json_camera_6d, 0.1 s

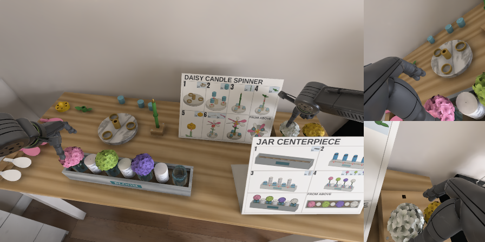R 449 -8 672, 0 66 75, 78 -47 41, 81, tips 12 -10 103, 20 87 105, 6 88 106, -8 33 55, -18 33 50. L -361 69 533, 0 65 76, 13 75 -65, 81, tips 12 10 103, 20 -86 105, 5 -88 105, -8 -34 55, -18 -33 50. Base. Head -6 49. Camera 674, 0 -66 -76
{"right": {"position": [0.449, -0.008, 0.672], "rotation": [-0.628, -0.588, 0.510, 0.778, -0.473, 0.413], "gripper": 0.081, "thumb": [0.012, -0.010, 0.103], "index": [0.020, 0.087, 0.105], "middle": [0.006, 0.088, 0.106], "ring": [-0.008, 0.033, 0.055], "little": [-0.018, 0.033, 0.050]}, "left": {"position": [-0.361, 0.069, 0.533], "rotation": [0.991, -0.102, 0.084, 0.132, 0.749, -0.649], "gripper": 0.081, "thumb": [0.012, 0.010, 0.103], "index": [0.020, -0.086, 0.105], "middle": [0.005, -0.088, 0.105], "ring": [-0.008, -0.034, 0.055], "little": [-0.018, -0.033, 0.050]}, "base": [0.000, 0.000, 0.000], "head": [-0.100, 0.854]}

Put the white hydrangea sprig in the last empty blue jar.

{"right": {"position": [0.462, -0.010, 0.675], "rotation": [-0.606, -0.600, 0.522, 0.796, -0.455, 0.400], "gripper": 0.081, "thumb": [0.012, -0.010, 0.104], "index": [0.020, 0.087, 0.105], "middle": [0.005, 0.089, 0.105], "ring": [-0.008, 0.033, 0.055], "little": [-0.018, 0.033, 0.050]}, "left": {"position": [-0.361, 0.069, 0.533], "rotation": [0.991, -0.103, 0.083, 0.132, 0.749, -0.649], "gripper": 0.081, "thumb": [0.012, 0.010, 0.104], "index": [0.020, -0.088, 0.105], "middle": [0.005, -0.088, 0.105], "ring": [-0.008, -0.034, 0.054], "little": [-0.018, -0.033, 0.050]}, "base": [0.000, 0.000, 0.000], "head": [-0.098, 0.854]}
